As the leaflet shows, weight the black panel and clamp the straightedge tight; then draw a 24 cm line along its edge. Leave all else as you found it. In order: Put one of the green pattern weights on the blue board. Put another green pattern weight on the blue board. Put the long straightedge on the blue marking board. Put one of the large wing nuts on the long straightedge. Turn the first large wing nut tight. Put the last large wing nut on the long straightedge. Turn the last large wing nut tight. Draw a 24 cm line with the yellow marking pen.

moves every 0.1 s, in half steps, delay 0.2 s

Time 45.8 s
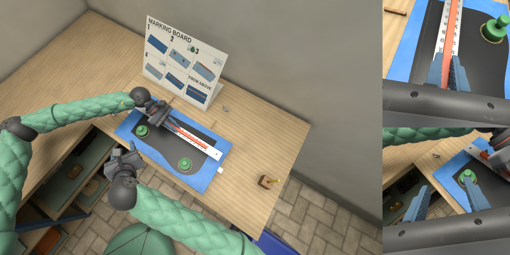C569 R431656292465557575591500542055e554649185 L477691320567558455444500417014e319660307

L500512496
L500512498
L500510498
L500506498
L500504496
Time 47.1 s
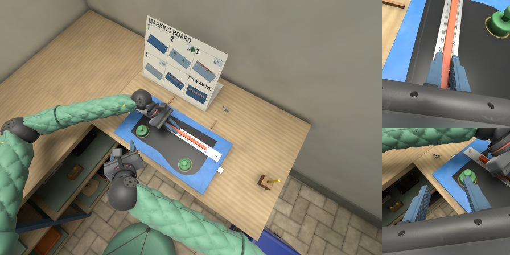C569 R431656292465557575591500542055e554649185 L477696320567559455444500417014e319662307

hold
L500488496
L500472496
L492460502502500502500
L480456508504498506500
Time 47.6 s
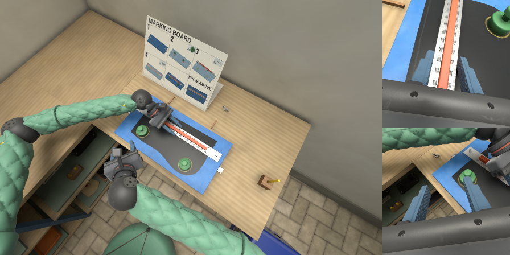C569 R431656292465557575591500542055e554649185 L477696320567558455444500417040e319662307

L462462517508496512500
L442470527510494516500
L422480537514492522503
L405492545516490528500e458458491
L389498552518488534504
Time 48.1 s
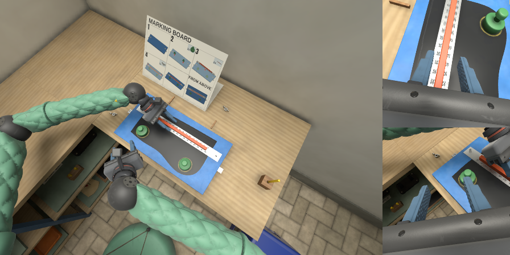C569 R431656292465557575591500542055e554649185 L470688324564565459447500416040e314656306

L381502552520488536500
L381504546518488536500
L379506540519488538500
L372508534517488538500
L370508526517488538500
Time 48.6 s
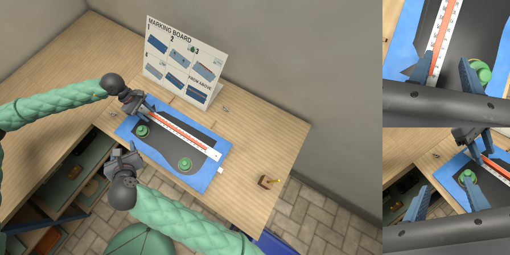C569 R431656292465557575591500542055e554649185 L438688338543588479457500410044e296644300

L368508522515488540500
L376508516515488538500
L388508512512490534500
L410506509508492528500
L432504507506494522500
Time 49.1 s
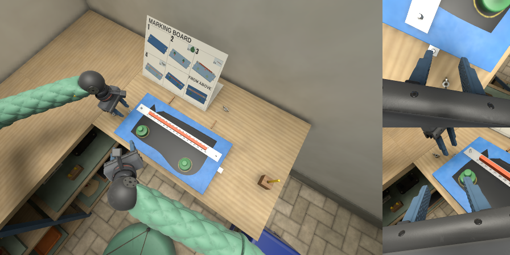C569 R431656292465557575591500542055e554649185 L408691344517598494466500406044e285639294

L456502503504496514500
L474498500504498508500
hold
hold
hold
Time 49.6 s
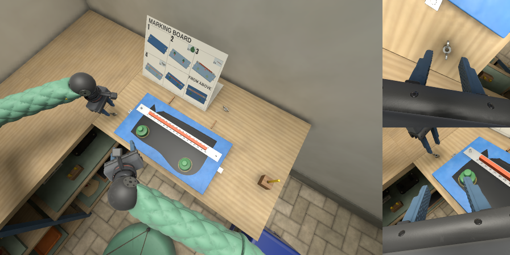C569 R431656292465557575591500542055e554649185 L392692346501600500471500404044e279637289

hold
L500514496500498500500
L500530496
L500540496e510504508
L500536498500498500500
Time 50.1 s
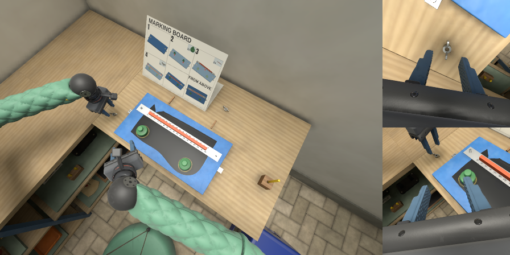C569 R431656292465557575591500542055e554649185 L392695346500600500472500404044e279637289

L500530496
L500524496
L502514496
L500508498
hold
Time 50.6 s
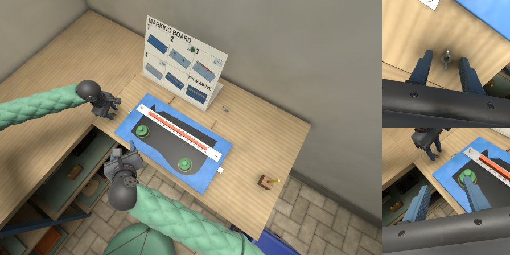C569 R431656292465557575591500542055e554649185 L392704346500600500473500404044e279638290

hold
L500496498500500500460
L500496498500500500460
L500496496500500500460
hold
L500496498500500500477
hold
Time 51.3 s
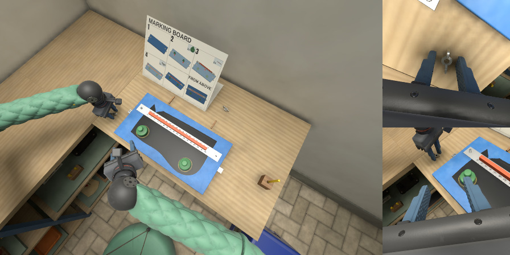C569 R431656292465557575591500542055e554649185 L392704346500600500473500404016e279638290

hold
hold
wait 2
L500476496
L502456498
L508444498500498500500
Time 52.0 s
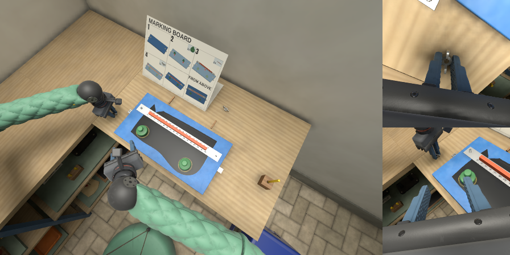C569 R431656292465557575591500542055e554649185 L392704346500600500473500404016e279638290

L520444500500496500500
L540446503500490500500
L562452509500484500500
L588462511500478502500
L604472515500476502500
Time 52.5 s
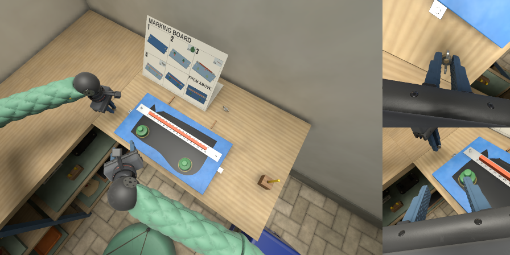C569 R431656292465557575591500542055e554649185 L398691347501600500478500403016e282638292

L600484515502476500500e599514553
L590492513502478500500e587510543
L566496509502482500500
L546502505500488500500
L524502502
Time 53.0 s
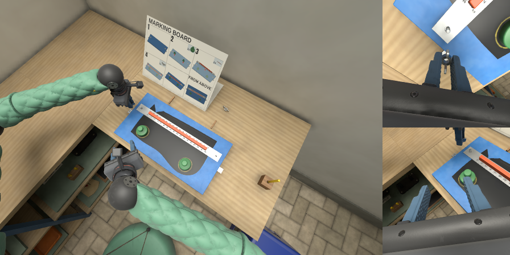C569 R431656292465557575591500542055e554649185 L422687351499600500498500400016e303641304

L510502498502498498500
L500500498
hold
hold
hold
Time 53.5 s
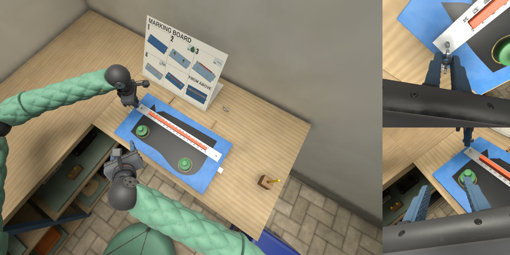C569 R431656292465557575591500542055e554649185 L427688352500600500502500400016e309642306

L506502498
L510510498
L512514496
L508516498
L506516498500500500500
L504516498
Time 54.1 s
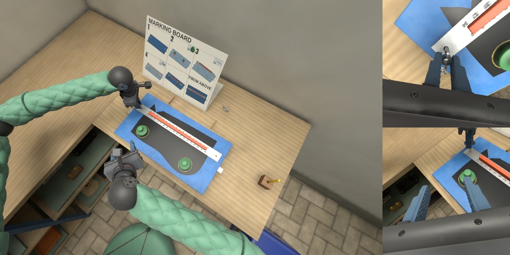C569 R431656292465557575591500542055e554649185 L428691352500600500502500400016e310643307

L502514496
L502514496
L500512496
L500510498
L500506498
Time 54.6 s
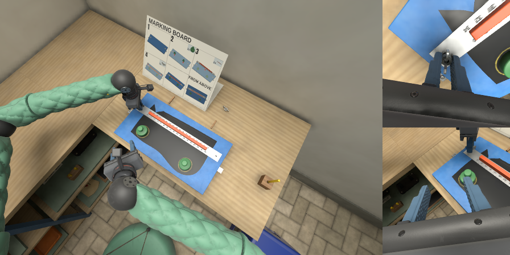C569 R431656292465557575591500542055e554649185 L429697352500600500502500400016e311645307

L500502498500506500500
L502500498500532500500
L502500498500562500500
L502500498500580500500
L500500498500584500500
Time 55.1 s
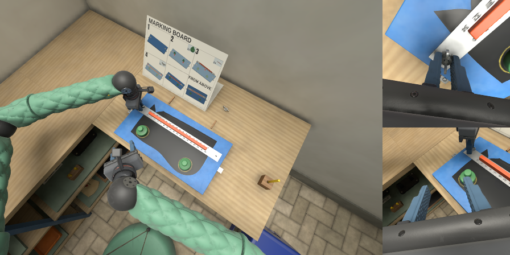C569 R431656292465557575591500542055e554649185 L429698352500600500488500401016e311645307

L500500498500582500500e510500504
L500500498502580500500
L500500498502568500500
L500500498500554500500
L500500498500530500500
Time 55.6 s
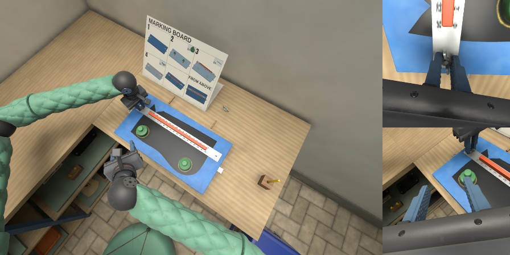C569 R431656292465557575591500542055e554649185 L429698352500600500426500433015e311644307

hold
L500500500500502500500
hold
hold
L500500500502500500526
hold
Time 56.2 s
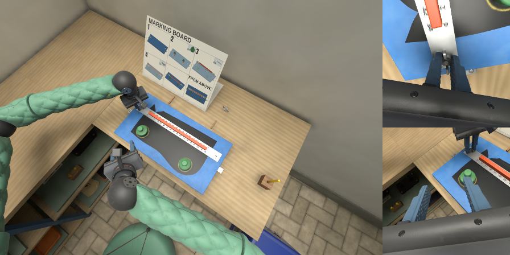C569 R431656292465557575591500542055e554649185 L429698352500600499415500448015e311644307

hold
L500496496
L500494498
L500494514500498500500
L500496532500494500500
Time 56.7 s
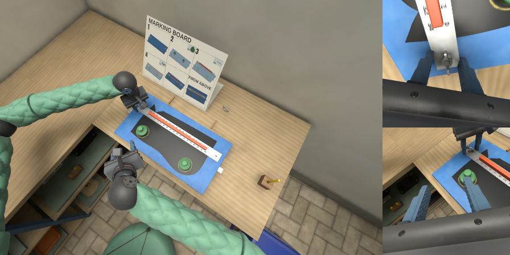C569 R431656292465557575591500542055e554649185 L429698352500600500415500448041e311644307

L509496538500490500500
L516496532500490500500
L526496522500492500500
L532496512502492500500
L534496496502490500500
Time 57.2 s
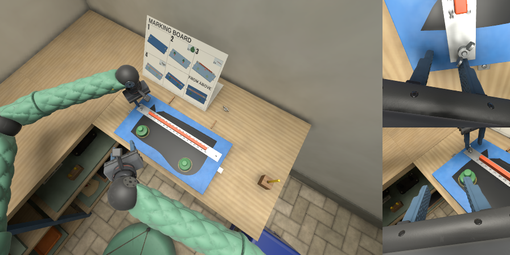C569 R431656292465557575591500542055e554649185 L431698360500600499418500443042e315645308

L530496480502490500500
L526496470500492500500
L522494464500492498500e518500506
L508494464500490498500
L490494466502490500500
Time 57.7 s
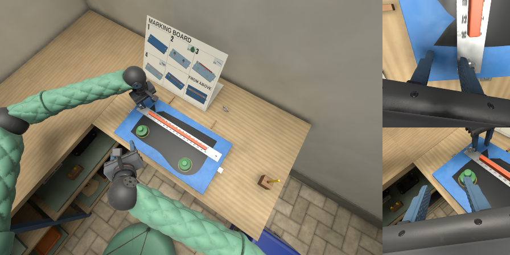C569 R431656292465557575591500542055e554649185 L438698357499600499423499437041e321646310

L474496472500490500500
L466498480500490500500
L464496498500490500500
L466496514500492500500
L468496524498490500500
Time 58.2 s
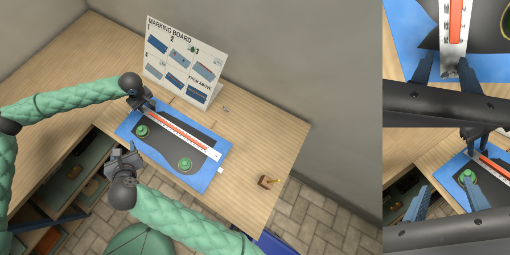C569 R431656292465557575591500542055e554649185 L434698351500600500428500430040e316645309

L470496530498490502500
L484496532500492500500
L504496532500492500500
L520496528500490500500
L530496520502490500500
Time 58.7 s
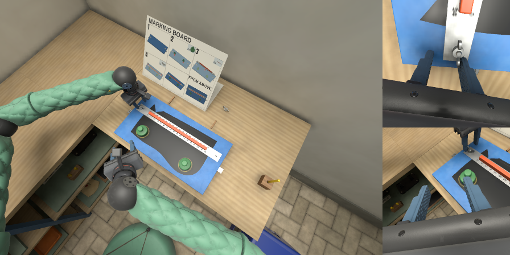C569 R430656292465557575591500542055e554649185 L428698358500600500434500425041e312644307

L532496504502492500500
L534496488502492500500
L532496478500490500500
L530496472500490500500
L516496466500490500500
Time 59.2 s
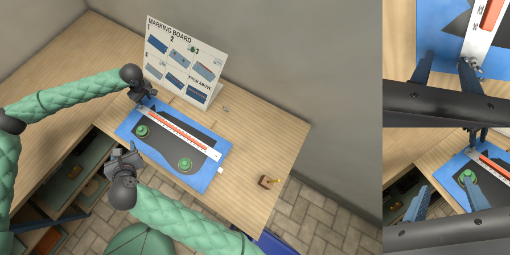C569 R431656292465557575591500542055e554649185 L435698361500600500441500419041e319646309

L498496464502492500500
L482496466500492500500
L472496472500490500500
L466496488500490500500
L462496505500490500500
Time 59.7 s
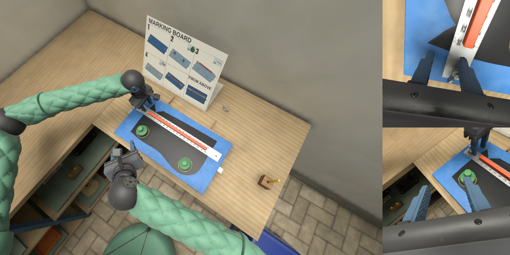C569 R431656292465557575591500542055e554649185 L436698353500600500447500415040e318646309

L462496515498490500500
L464496522498492500500
L476496530500492500500
L494496534502492502500e520498508
L510496532502492502500
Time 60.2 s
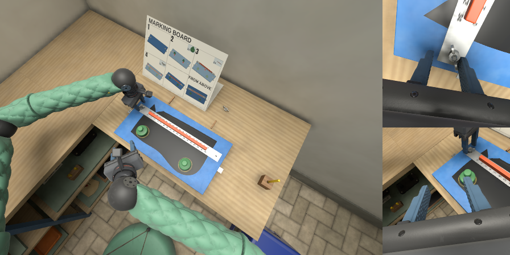C569 R431656292465557575591500542055e554649185 L427698357501600499456500410041e310645307

L520496528500492500500
L530496512500490500500
L534496496502490500500
L536496486502492500500
L534496480500492500500
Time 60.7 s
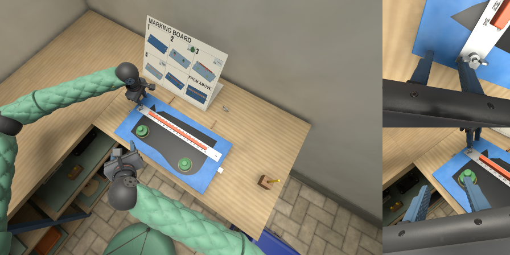C569 R431656292465557575591500542055e554649185 L431698362500600499462499407041e315645308

L524496472500490500500
L508496464500490500500
L489496462500490500500
L484496466500492500500
L486496476500494500500
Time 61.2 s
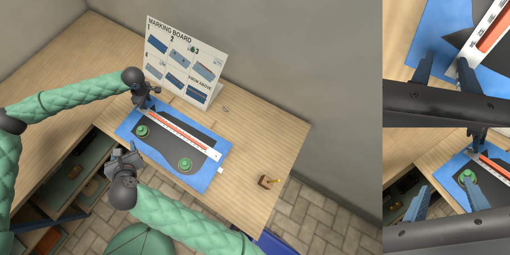C569 R431656292465557575591500542055e554649185 L436699356500600500470500405040e319646310

hold
hold
hold
hold
hold
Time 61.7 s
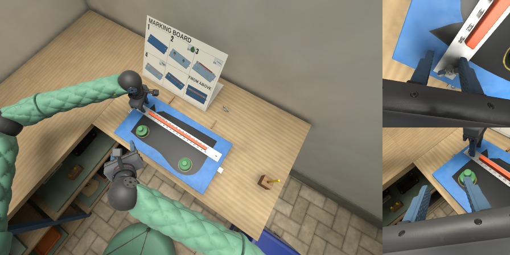C569 R431656292465557575591500542055e554649185 L434698353500600500473500404041e316646308

L484496500500496500500
L466496502500494500500
L456496507502492500500
L458496513502492500500
L470494522500490500500
L486494530500490500500
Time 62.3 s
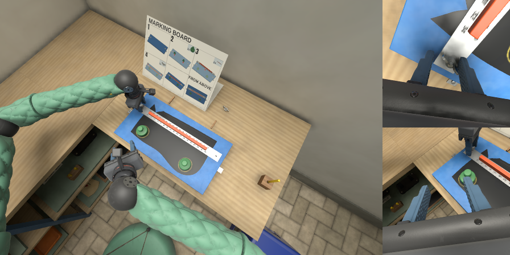C569 R431656292465557575591500542055e554649185 L428699354500600500478500403041e310645306

L502496534500492500500
L512496532500492500500
L524496522500490500500
L534496506502490500500
L538496493502492500500
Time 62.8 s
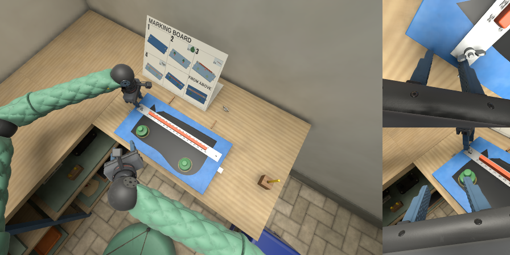C569 R431656292465557575591500542055e554649185 L427699362500600499486499401042e313646308

L538494487502492500500
L530496478502490500500e528500510
L514496468500490500500e512500504
L499496462500490500500
L489496462500490500500
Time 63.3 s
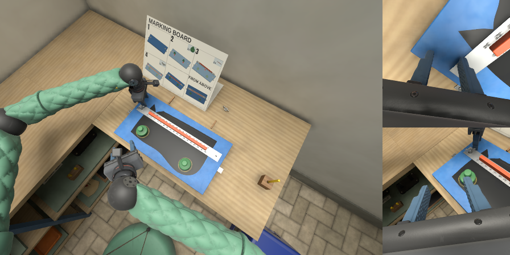C569 R431656292465557575591500542055e554649185 L434699361500600500493500400041e318646309

L476496470500490500500
L466496482500492500500
L474496484
L488496484500498500460
L498496486
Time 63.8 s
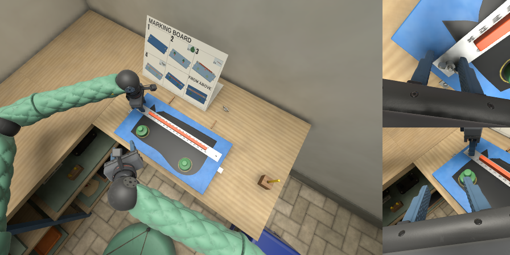C569 R431656292465557575591500542055e554649185 L430699353500600500502500400041e311645307

hold
hold
hold
hold
L500496498498508500500
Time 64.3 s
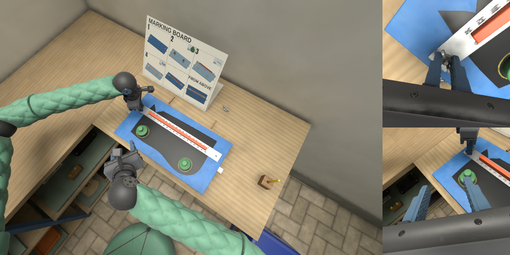C569 R431656292465557575591500542055e554649185 L429699352500600500502500400015e311645307

L500496498498540500500
L500496498500574500500
L500496498500592500500
L500496498500598500500
L502496498500598500500e514498506
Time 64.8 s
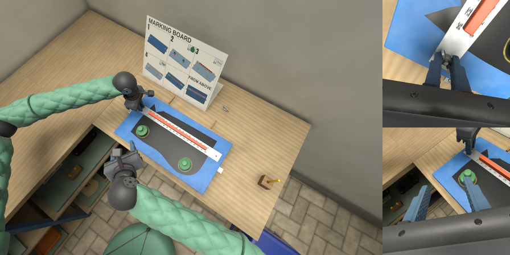C569 R431656292465557575591500542055e554649185 L429699352500600500467500406015e311645307

L502496498500600500500
L500496498500598500500
L500496498500600500500
L500496498500602500500
L500496498500604498500
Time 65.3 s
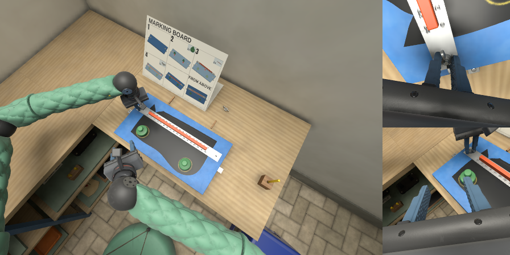C569 R431656292465557575591500542055e554649185 L429699352500600500407499463016e311644307

L500496498500606498500e510500504
L502496498500604500500
L502496496500588500500
L502496496500570500500
L502496496500544500500
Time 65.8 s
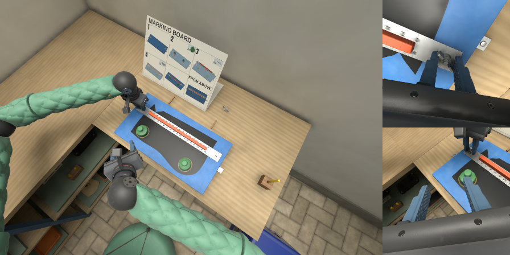C569 R431656292465557575591500542055e554649185 L429699352500600500413500550026e311644307

hold
hold
hold
R498466486 L500496496500512500517
R496432474 L500494496
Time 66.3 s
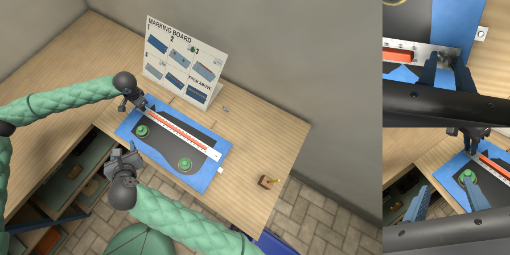C569 R431656292465557575591500542055e554649185 L429699352500600500421500562027e311644307

R494404466e504440504 L500484498
R493396462 L502470498
R491384460 L508460496500502500500
R491376456 L518456492500496500500
R491374456500498498500e498418500 L538458487502488500500
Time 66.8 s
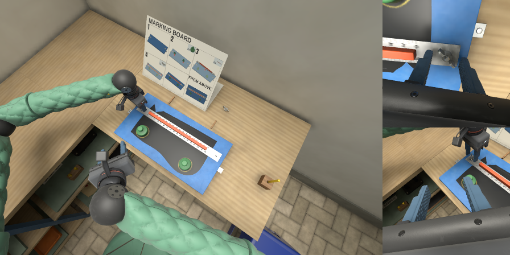C569 R429634284465557575591500542055e555634186 L430694351500600499424500565044e311643307

R493384460e496422498 L558466481502480500500
R496400466e496438498 L582478475500474500500e580502527
R496416470e496454498 L604488471500466500500e598506529
R498444478 L616496466500462500500e610512527
R498462486 L622500464500460500500e616518522
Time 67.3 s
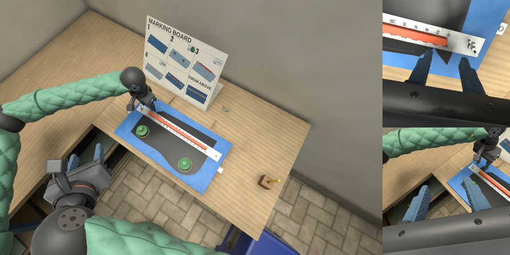C569 R428606275465557574590499543055e554614185 L447688347500600500413500549044e326642312

R496478492 L626504466500458500500e622516518
L628504470502458500500
L624502480502458500500
R500498496 L626504490500458500500
L626504504500458498500
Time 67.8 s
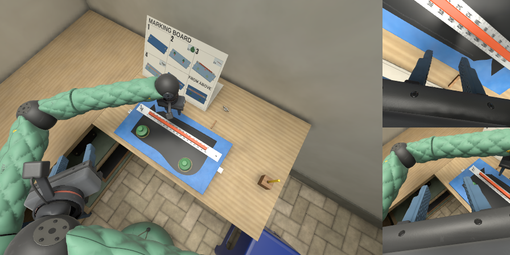C569 R427601274465557574590500543055e554611185 L476689340499600500402499518044e349644316

L626504514502458498500
L622504524502458500500
L624504530502458500500
L622502532502460498500
L616502530502462498500
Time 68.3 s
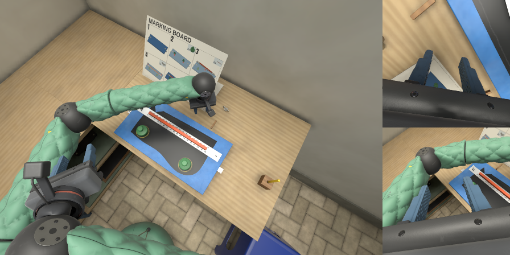C569 R427602273465557574590500543055e554611185 L508691343499600499402499480044e382645314

L594502525502468500500
L576502519502474500500
L550498515504482498500
L530496510504488498500
L512496504
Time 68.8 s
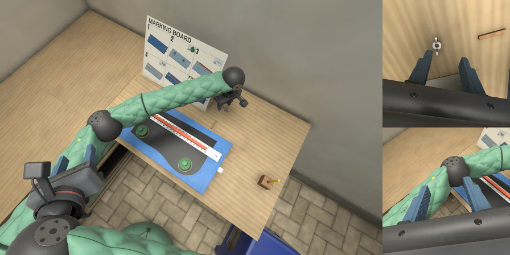C569 R427602273465557574590500543055e553611185 L534693350499600499412499452044e414643305

hold
L500496498
hold
hold
hold
L500512496500498500500
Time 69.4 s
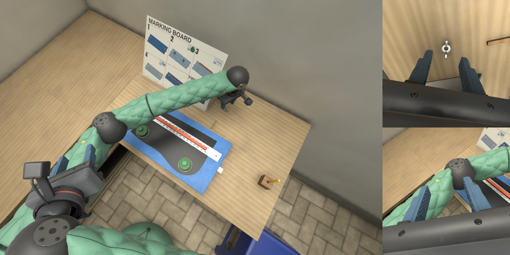C569 R427602273465557574590500543055e553611185 L537692351500600500414500449044e419642303

L500528498500496500500
L500540496500494500500
L500538496500494500500
L500532496
L500524496500498500500
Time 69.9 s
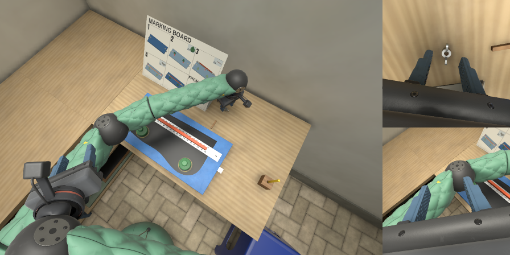C569 R427602274465557574590500543055e553611185 L537700351500600500416500446044e420646302

L498512498
L498506498
hold
hold
L500496496500500500460
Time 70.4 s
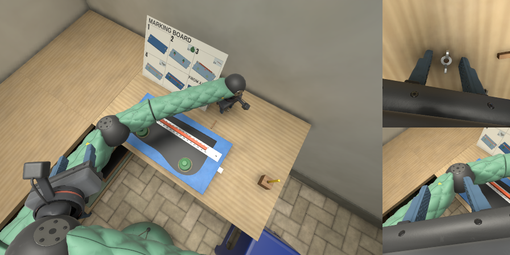C569 R427602273465557574590500543055e553611185 L537704351500600500416500445044e420648302

L500496496500500500460
L500496498500500500460
L498496498500500500470
hold
hold
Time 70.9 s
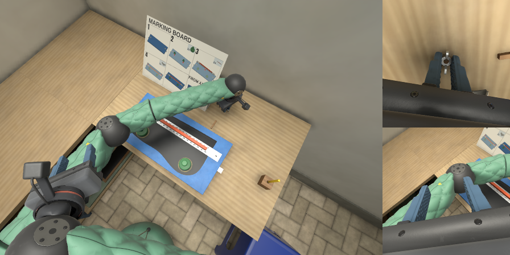C569 R427602273465557574590500543055e553611185 L537705351500600499416500445016e420648302

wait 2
L500478496
L500458496
L498442490502498500500
L494442478500496500500
L485446458500492500500
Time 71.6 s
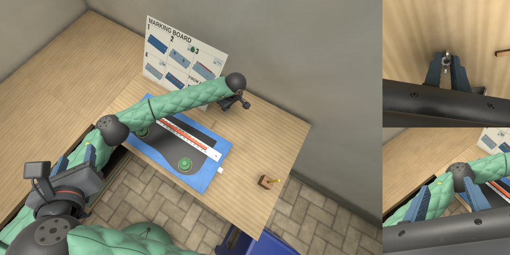C569 R427602274465557574590500543055e553611185 L537700351500600500416500445016e419645303

L479454438500488500500
L471462414500484500500
L467472394498480500500
L462482379498476502500
L462488373498474502500
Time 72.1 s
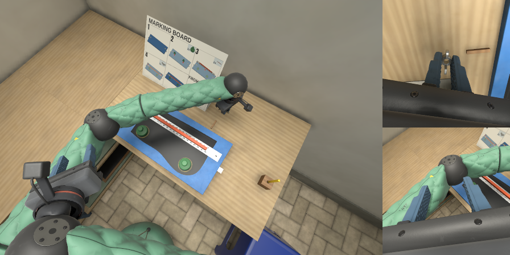C569 R427602273465557574590500543055e553611185 L533689340500600501421501438016e410643307

L464492372498476502500
L466494374498476500500
L472496386498478500500
L479500404498482500500
L483506426498486502500
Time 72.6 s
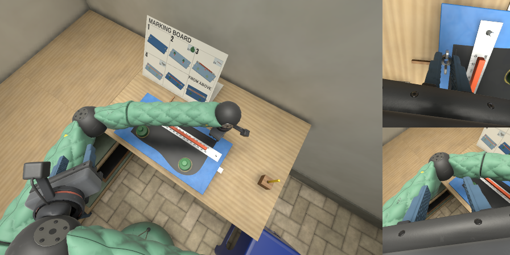C569 R427602273465557574590500543055e553611185 L523686308500600501436501423016e398647311

L487508448500490502500
L494508472
L498504488
hold
L500498496
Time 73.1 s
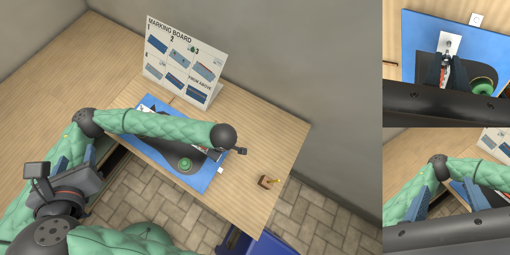C569 R427602273465557574590500543055e553611185 L519688292500600500445500416016e396650311

hold
hold
L504502494
L508508492
L510514490
L510516492
